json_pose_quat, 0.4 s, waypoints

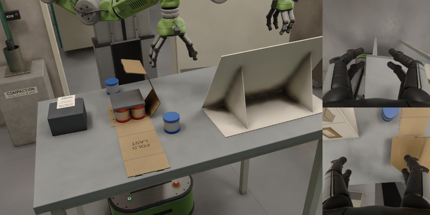R 325 90 189, 1 -1 -100, -8 -100 1, 126, tips 18 -76 144, 18 73 146, -18 74 146, -18 -74 146. L 120 677 139, 0 0 -100, 100 7 0, 57, tips 19 36 146, 18 -36 146, -18 -37 146, -18 37 146. Base. Camera 1331 -252 635, -82 23 -52, 31 95 -8
{"right": {"position": [0.325, 0.090, 0.189], "rotation": [0.005, 0.999, -0.038, 0.007], "gripper": 0.126, "thumb": [0.018, -0.076, 0.144], "index": [0.018, 0.073, 0.146], "middle": [-0.018, 0.074, 0.146], "ring": [-0.018, -0.074, 0.146]}, "left": {"position": [0.120, 0.677, 0.139], "rotation": [0.000, -0.682, -0.731, 0.001], "gripper": 0.057, "thumb": [0.019, 0.036, 0.146], "index": [0.018, -0.036, 0.146], "middle": [-0.018, -0.037, 0.146], "ring": [-0.018, 0.037, 0.146]}, "base": [0.000, 0.000, 0.000]}

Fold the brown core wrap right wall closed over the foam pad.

{"right": {"position": [0.315, -0.042, 0.110], "rotation": [0.036, 0.999, -0.035, -0.002], "thumb": [0.018, -0.079, 0.145], "index": [0.018, 0.079, 0.144], "middle": [-0.018, 0.079, 0.145], "ring": [-0.018, -0.079, 0.145]}, "left": {"position": [0.119, 0.676, 0.140], "rotation": [-0.001, -0.682, -0.732, 0.000], "gripper": 0.056, "thumb": [0.019, 0.037, 0.146], "index": [0.018, -0.037, 0.146], "middle": [-0.018, -0.038, 0.146], "ring": [-0.018, 0.038, 0.146]}}
